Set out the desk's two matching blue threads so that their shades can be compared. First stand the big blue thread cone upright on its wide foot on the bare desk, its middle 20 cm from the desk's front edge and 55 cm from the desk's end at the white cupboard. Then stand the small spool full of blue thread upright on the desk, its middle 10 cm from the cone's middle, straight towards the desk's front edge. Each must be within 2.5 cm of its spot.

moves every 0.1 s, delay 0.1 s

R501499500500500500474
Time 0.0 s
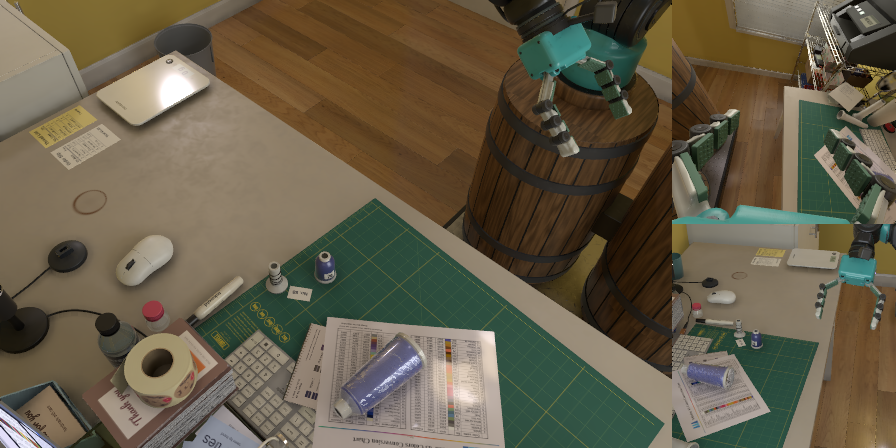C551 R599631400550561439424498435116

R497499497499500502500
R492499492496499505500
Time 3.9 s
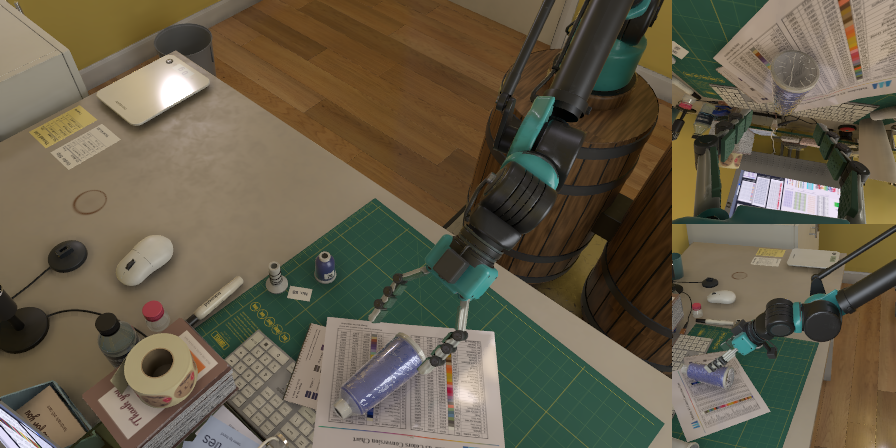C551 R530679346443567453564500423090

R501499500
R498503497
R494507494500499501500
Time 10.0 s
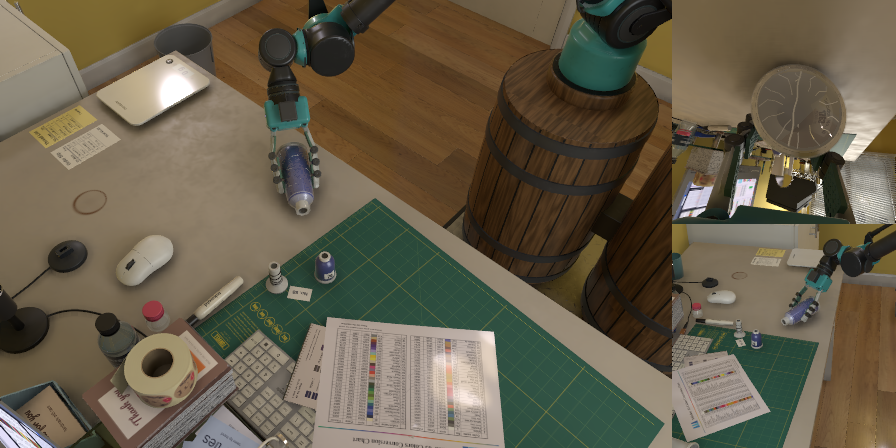C551 R487700441516568429598500521063

hold
R501498500501500500500
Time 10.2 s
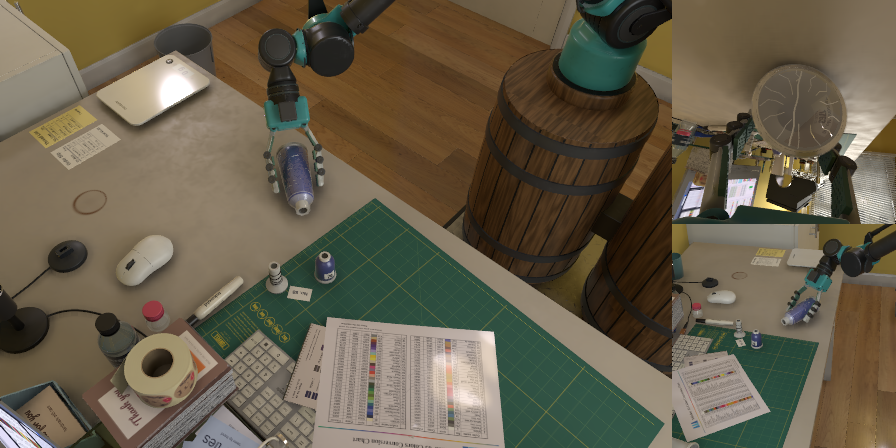C551 R487700441516568429598500521074

R501498500504500501500
R501498500508500502500
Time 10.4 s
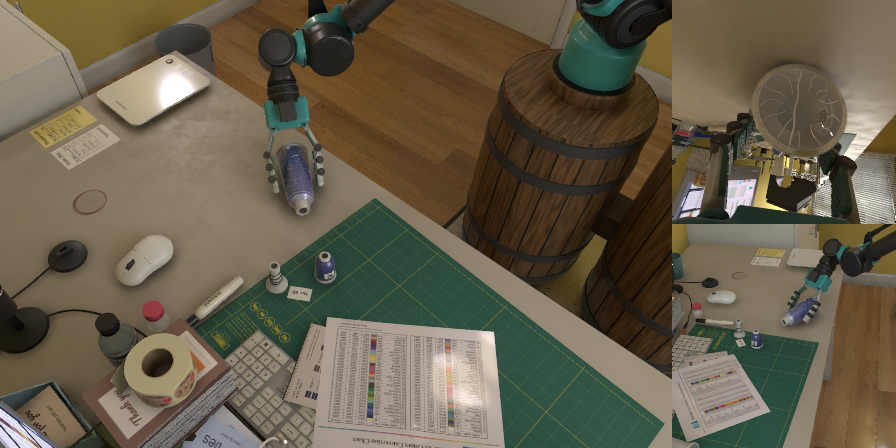C551 R487700441516569430598500521074

R501498500512500503500
R501499500516500504500
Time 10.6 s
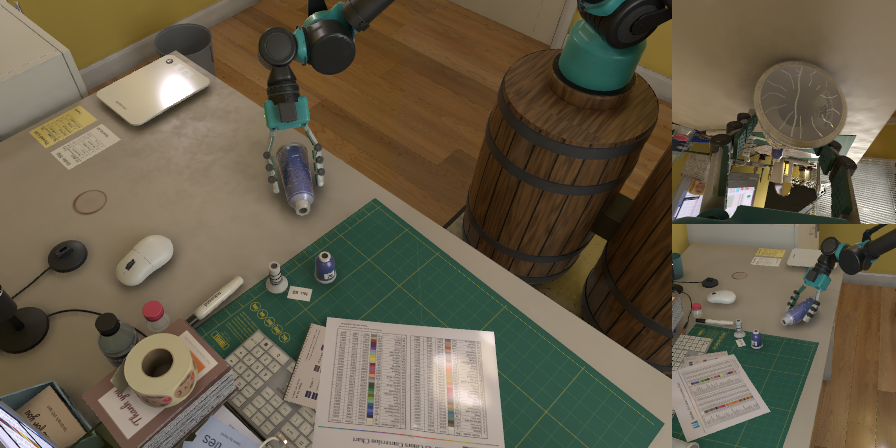C551 R487700441514576437598500522074

R501499501518500505500
R501498500518500505500
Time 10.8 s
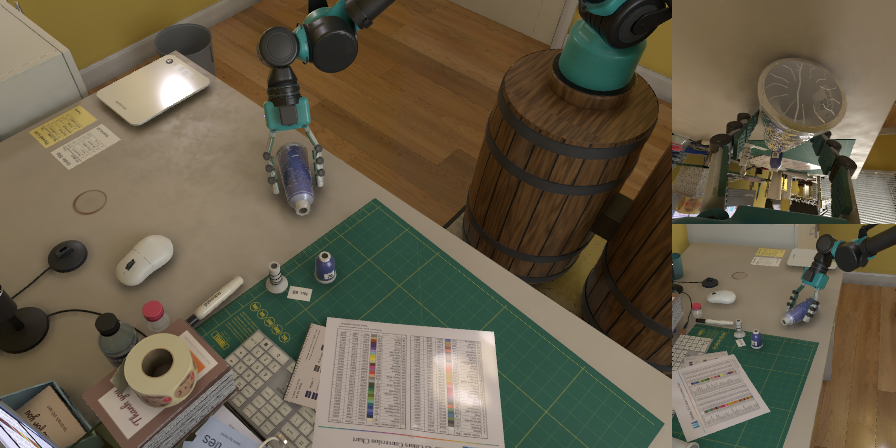C551 R487700441512584448598500522074

R501498501518500504500
R501498500518500504500
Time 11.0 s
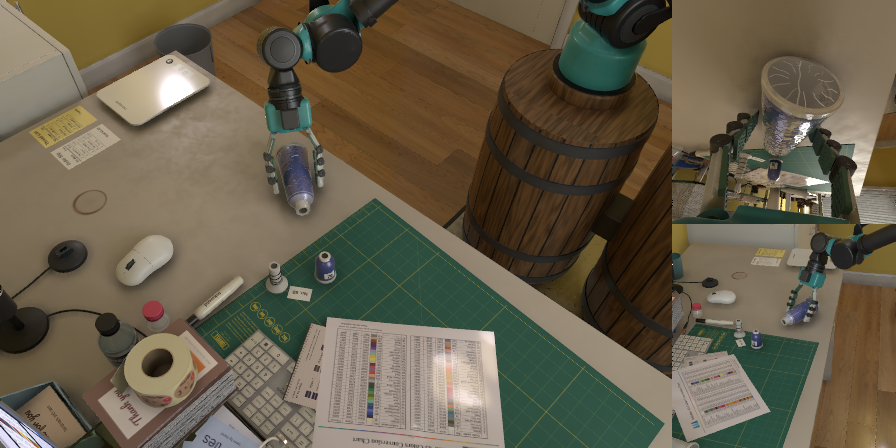C551 R487700442510591459598499522074

R501499500518500505500
R501499501518500505500
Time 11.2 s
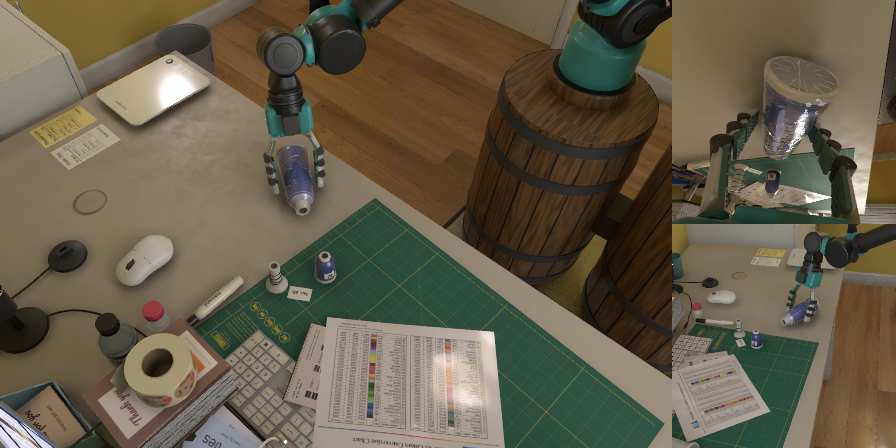C551 R487700442507596472598500522074

R501498501518500505500
R501498500518500505500
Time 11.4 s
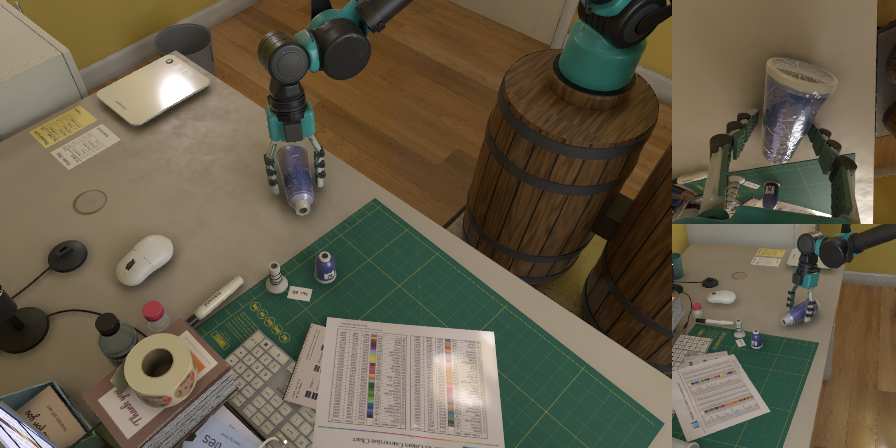C551 R487700442504599485598500522074

R501499500518500505500
R501499500518500504500
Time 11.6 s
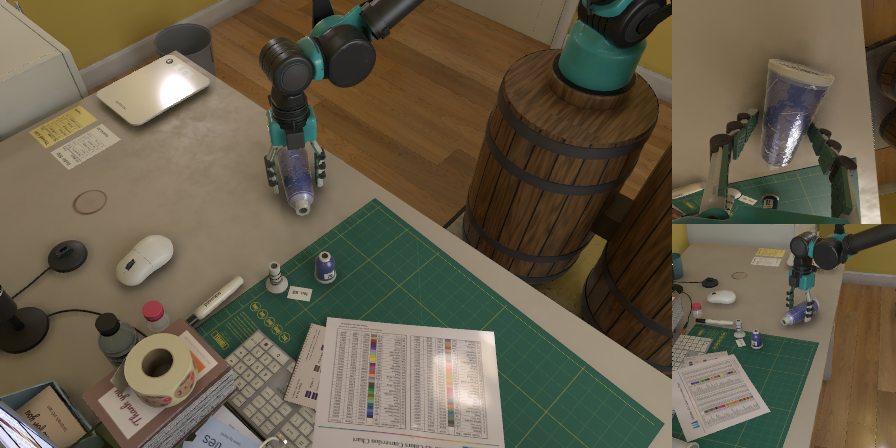C551 R487700442500600498598500522074

R501499501518500504500
R501499501518500505500
